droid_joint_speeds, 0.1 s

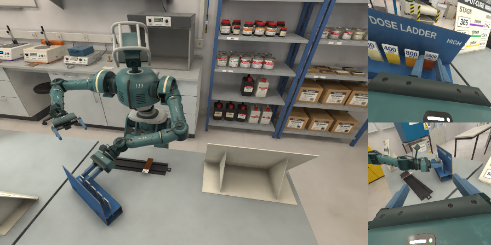R joints 43 84 -52 126 -36 18 -65, 442 -184 168, 52 82 -22, 84 -54 0, 110. L joints 72 27 -89 95 1 -43 -99, 629 -2 86, 87 -41 -28, -43 -90 0, 29. Torso joints 352. Base. Camera 1051 521 751, -81 -16 -57, -21 98 2

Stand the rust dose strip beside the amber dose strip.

[0.00, 0.00, 0.00, 0.00, 0.00, 0.00, 0.00, 0.00, -0.02, 0.00, 0.00, -0.01, -0.03, 0.01, 0.01, 0.60, 0.000, 0.000, 0.000, 0.00]
